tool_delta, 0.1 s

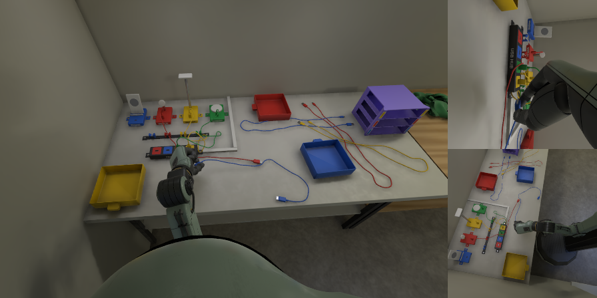R -96 644 445, 53 68 51, -67 -4 74, 0, tips 18 44 148, 21 71 150, 8 54 76, -13 51 67. Base. Head -17 51. Camera 720, 0 78 62, 100 0 0

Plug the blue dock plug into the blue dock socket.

R522542480492503493500t502515495i502485495m500500500r500500500 B500500500 E501500
